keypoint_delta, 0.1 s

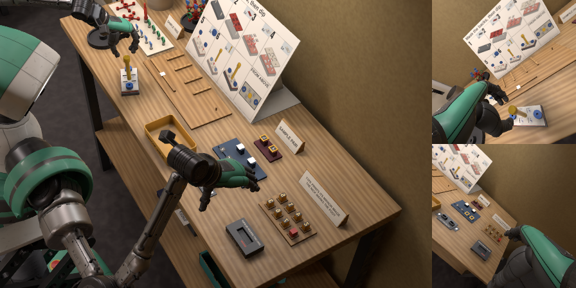R 31 1029 771, 0 100 0, 79 0 61, 96, tips 15 -12 123, 21 106 124, 4 106 125, -13 107 122, -28 104 102. L -272 1158 1420, -1 100 0, -85 -1 -53, 35, tips 15 -22 124, 24 -72 125, 6 -72 126, -10 -40 66, -21 -39 60. Base. Camera 1292, 1 75 67, 100 -1 0

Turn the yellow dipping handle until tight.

R501501499 L500500497520500483482499520t499500500i500499500m500500500r500500500l500500500 B500500500
